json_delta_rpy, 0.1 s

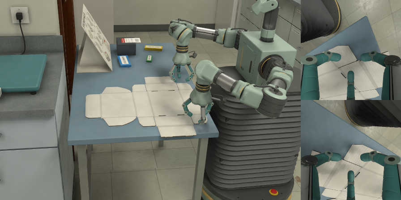R 418 -63 28, 0 11 -99, 1 99 11, 51, tips 0 -34 135, 29 17 135, -29 17 135. L 423 304 27, 0 -11 -99, 1 99 -11, 52, tips 0 34 135, 30 -17 135, -30 -17 135. Base. Camera 852 1620 867, -14 -86 -49, -99 15 3

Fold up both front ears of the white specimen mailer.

{"right": {"position": {"x": -0.5, "y": -0.9, "z": 0.0}}}
